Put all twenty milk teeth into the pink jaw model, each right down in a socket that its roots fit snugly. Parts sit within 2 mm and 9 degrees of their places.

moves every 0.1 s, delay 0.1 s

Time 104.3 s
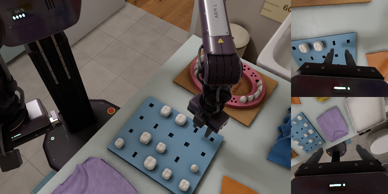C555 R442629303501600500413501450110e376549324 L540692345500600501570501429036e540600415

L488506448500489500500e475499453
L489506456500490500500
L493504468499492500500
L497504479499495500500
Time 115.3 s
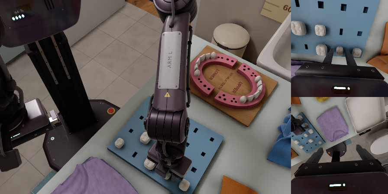C555 R442629303501600500413501450110e376549324 L512700316500600500583500444039e519603383

hold
hold
hold
L501502499501500501461
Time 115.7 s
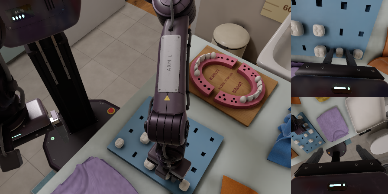C555 R442629303501600500413501450110e377549324 L512702316500600500583500444039e519604382

hold
L501503498500500500500
L502503498
hold
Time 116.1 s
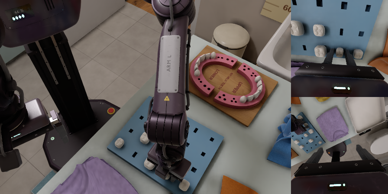C555 R442629303501600500413501450110e376549324 L512702316500600500583500444029e519604382

hold
L501501498
L501496498
L501490498e502483500
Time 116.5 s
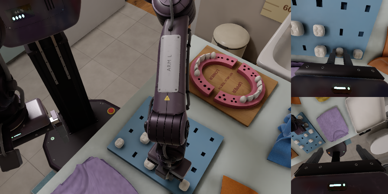C555 R442629303501600500413501450110e377549324 L512702316500600500583500444023e519604382

L502482499
L502476500
L504475504500498500500
L506478511501495501500
